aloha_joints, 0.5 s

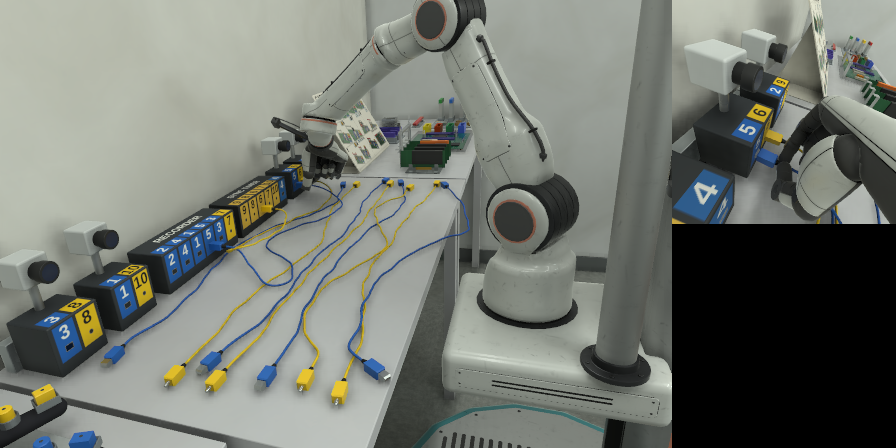R joints 27 22 101 -69 37 105, 648 -398 32, 37 -8 -93, 0 -100 8, 0, tips 24 56 154, 26 75 158, 9 62 94, -14 58 83, -30 58 75. Torso joints 344. Base. Camera 86 826 429, 35 -87 -36, -94 -34 -8
[0.480, 0.384, 1.766, -1.197, 0.640, 1.830, 0.00, 0.024, 0.056, 0.154, 0.026, 0.075, 0.158, 0.009, 0.062, 0.094, -0.014, 0.058, 0.083, -0.030, 0.058, 0.075, 0.344, 0.000, 0.000, 0.000]

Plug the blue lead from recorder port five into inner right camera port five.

[0.461, 0.408, 1.726, -1.187, 0.660, 1.817, 0.00, 0.028, 0.077, 0.142, 0.031, 0.053, 0.143, 0.009, 0.064, 0.089, -0.015, 0.061, 0.080, -0.031, 0.060, 0.072, 0.344, 0.000, 0.000, -0.001]
